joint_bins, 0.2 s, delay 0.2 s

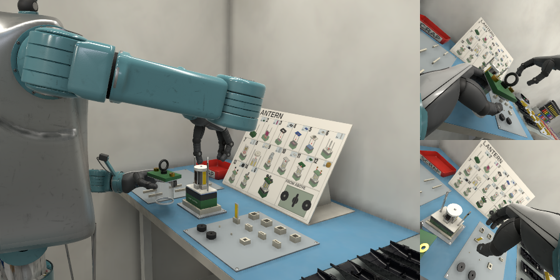R joints 82 20 -86 111 40 -93 88, 474 -23 182, 0 0 -100, 100 0 0, 51, tips 15 14 124, 24 80 125, 7 80 125. L joints -13 13 -6 100 115 -36 -18, 391 101 88, 18 -98 0, -98 -18 0, 47, tips 15 -16 124, 23 -78 125, 7 -78 125. Torso joints 341. Base. Camera -88 -911 455, 52 83 -21, 85 -53 1

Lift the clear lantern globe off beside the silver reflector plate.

131 107 129 104 129 129 125 133 128 128 128 128 128 128 128 128 128 129 128 127 126 130 128 126 86 128 128 128 128 128 128 128 128 128 128 128 128 128
